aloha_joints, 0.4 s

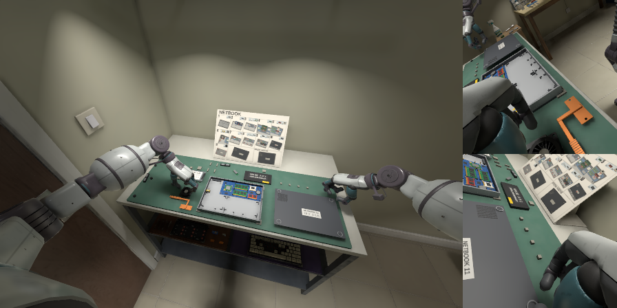R joints 66 60 -74 85 100 -43 -36, 692 -347 51, -5 6 -100, 66 75 1, 10, tips 24 37 133, 26 80 135, 9 54 93. L joints 43 53 -40 84 97 -83 -79, 588 358 39, -7 -1 -100, 8 100 -1, 32, tips 24 -22 136, 24 -94 138, 9 -54 93. Torso joints 553. Base. Head 13 41. Camera 131 19 721, 74 17 -65, 22 -98 0
[0.753, 0.920, -0.690, 1.474, 1.701, -1.441, -1.383, 0.27, 0.024, -0.022, 0.136, 0.024, -0.094, 0.138, 0.009, -0.054, 0.093, 1.147, 1.046, -1.295, 1.485, 1.749, -0.747, -0.635, 0.08, 0.024, 0.037, 0.133, 0.026, 0.080, 0.135, 0.009, 0.054, 0.093, 0.553, 0.000, 0.000, 0.000, 0.224, 0.714]

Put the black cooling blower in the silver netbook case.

[0.740, 0.902, -0.697, 1.442, 1.688, -1.430, -1.419, 0.26, 0.024, -0.023, 0.136, 0.024, -0.095, 0.138, 0.009, -0.054, 0.092, 1.147, 1.046, -1.294, 1.485, 1.749, -0.748, -0.635, 0.08, 0.024, 0.037, 0.133, 0.026, 0.080, 0.135, 0.009, 0.054, 0.092, 0.553, 0.000, 0.000, 0.000, 0.223, 0.714]
